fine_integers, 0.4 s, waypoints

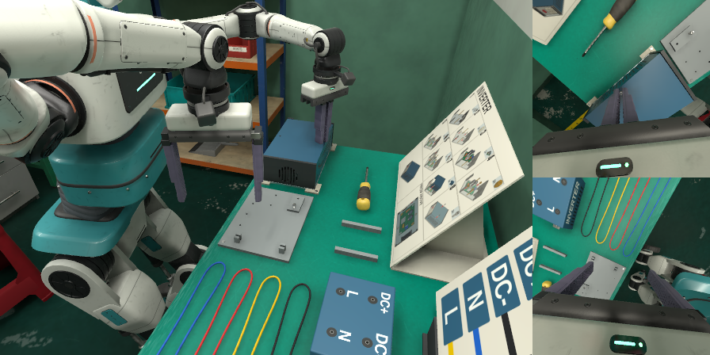R 328 -186 189, 0 0 -100, -100 -7 0, 128. L 527 208 95, 0 0 -100, -73 -68 0, 7. Base. Camera 474 -690 579, -10 82 -57, 99 10 -3
32814,-18558,18872,-22972,21375,22,12800,52736,20836,9492,28790,-12537,-49,742,0,0,0

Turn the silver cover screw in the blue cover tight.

32808,-18568,18858,-22978,21381,31,12800,52785,20772,9493,20771,-23481,24,44,-1,1,-6
